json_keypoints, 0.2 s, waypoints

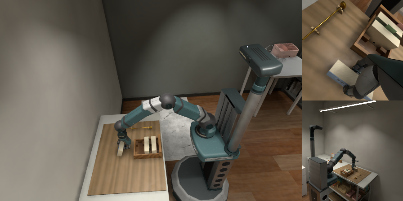R 673 -8 62, 59 -10 -80, -79 13 -60, 32, tips 15 24 123, 21 70 125, 4 72 124. Base. Camera 443 769 1129, -2 -76 -64, -100 7 -5
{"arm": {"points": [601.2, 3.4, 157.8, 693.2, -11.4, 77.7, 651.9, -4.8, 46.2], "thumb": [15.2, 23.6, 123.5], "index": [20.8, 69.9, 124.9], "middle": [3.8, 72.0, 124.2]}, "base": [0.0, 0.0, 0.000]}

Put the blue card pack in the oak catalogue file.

{"arm": {"points": [596.1, 11.0, 179.4, 681.7, -10.1, 96.0, 654.3, -3.1, 73.8], "thumb": [16.2, 39.2, 120.5], "index": [20.4, 57.9, 122.0], "middle": [4.8, 65.2, 123.4]}, "base": [0.1, 0.0, 0.001]}
